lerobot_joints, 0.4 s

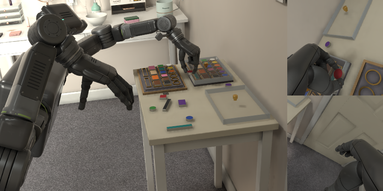R joints 164 76 -78 119 -72 112 -133, 368 -328 263, 0 0 -100, 100 0 0, 96, tips 15 -12 123, 21 106 124, 4 106 125, -13 107 122, -28 104 102. L joints 119 59 -85 82 99 -64 -11, 660 323 59, 2 -1 -100, -84 55 -3, 12, tips 15 -27 124, 16 -64 126, 6 -44 66, -10 -41 59, -21 -40 54. Torso joints 73. Base. Camera 478 -1168 684, -1 90 -44, 100 -2 -8
{"right_j1.pos": 164.1, "right_j2.pos": 75.5, "right_j3.pos": -78.1, "right_j4.pos": 118.9, "right_j5.pos": -72.3, "right_j6.pos": 111.6, "right_j7.pos": -132.7, "right_grip.pos": 100, "right_thumb_x.pos": 14.9, "right_thumb_y.pos": -12.0, "right_thumb_z.pos": 123.1, "right_index_x.pos": 21.1, "right_index_y.pos": 105.6, "right_index_z.pos": 124.2, "right_middle_x.pos": 3.9, "right_middle_y.pos": 106.3, "right_middle_z.pos": 125.3, "right_ring_x.pos": -12.5, "right_ring_y.pos": 106.7, "right_ring_z.pos": 121.6, "right_little_x.pos": -28.2, "right_little_y.pos": 104.3, "right_little_z.pos": 102.2, "left_j1.pos": 119.3, "left_j2.pos": 59.1, "left_j3.pos": -85.2, "left_j4.pos": 82.0, "left_j5.pos": 99.4, "left_j6.pos": -64.2, "left_j7.pos": -10.9, "left_grip.pos": 12, "left_thumb_x.pos": 15.1, "left_thumb_y.pos": -27.5, "left_thumb_z.pos": 124.4, "left_index_x.pos": 15.5, "left_index_y.pos": -64.5, "left_index_z.pos": 125.7, "left_middle_x.pos": 6.2, "left_middle_y.pos": -44.0, "left_middle_z.pos": 66.4, "left_ring_x.pos": -10.2, "left_ring_y.pos": -41.2, "left_ring_z.pos": 59.2, "left_little_x.pos": -21.3, "left_little_y.pos": -40.4, "left_little_z.pos": 53.6, "t1.pos": 72.8, "forward.pos": 0.0, "left.pos": 0.0, "turn_left.pos": 0.0}

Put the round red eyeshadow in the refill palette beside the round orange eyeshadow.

{"right_j1.pos": 164.1, "right_j2.pos": 75.4, "right_j3.pos": -78.1, "right_j4.pos": 118.8, "right_j5.pos": -72.3, "right_j6.pos": 111.6, "right_j7.pos": -132.8, "right_grip.pos": 100, "right_thumb_x.pos": 14.9, "right_thumb_y.pos": -12.0, "right_thumb_z.pos": 123.1, "right_index_x.pos": 21.1, "right_index_y.pos": 105.6, "right_index_z.pos": 124.3, "right_middle_x.pos": 3.9, "right_middle_y.pos": 106.3, "right_middle_z.pos": 125.3, "right_ring_x.pos": -12.6, "right_ring_y.pos": 106.7, "right_ring_z.pos": 121.6, "right_little_x.pos": -28.2, "right_little_y.pos": 104.3, "right_little_z.pos": 102.2, "left_j1.pos": 119.2, "left_j2.pos": 71.6, "left_j3.pos": -85.1, "left_j4.pos": 92.5, "left_j5.pos": 102.5, "left_j6.pos": -65.1, "left_j7.pos": -14.9, "left_grip.pos": 0, "left_thumb_x.pos": 16.1, "left_thumb_y.pos": -36.6, "left_thumb_z.pos": 122.3, "left_index_x.pos": 16.5, "left_index_y.pos": -55.9, "left_index_z.pos": 123.6, "left_middle_x.pos": 6.2, "left_middle_y.pos": -45.1, "left_middle_z.pos": 63.6, "left_ring_x.pos": -10.1, "left_ring_y.pos": -42.8, "left_ring_z.pos": 56.4, "left_little_x.pos": -21.4, "left_little_y.pos": -41.6, "left_little_z.pos": 51.4, "t1.pos": 72.4, "forward.pos": 0.0, "left.pos": 0.2, "turn_left.pos": 0.0}
